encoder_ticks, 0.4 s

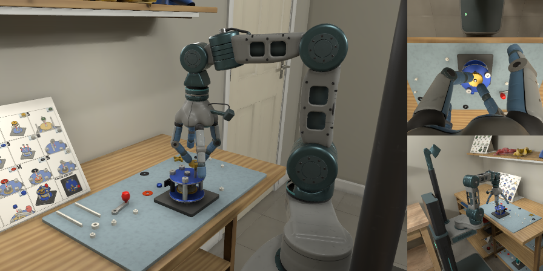R joints 63 -80 -6 111 0 75 -29, 418 -64 146, 0 0 -100, 70 72 0, 17, tips 0 -17 156, 98 0 156, 0 18 156, -100 0 155. Torso joints 521. Base. Camera -105 641 507, 55 -77 -32, -81 -58 2
2768,1138,1982,3310,2049,2899,1717,17,0,-17,156,98,0,156,0,18,156,-100,0,155,521,0,0,2048

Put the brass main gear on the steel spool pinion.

2770,1137,1985,3321,2048,2885,1717,2,0,-8,151,98,0,155,0,2,147,-100,0,155,521,0,0,2048
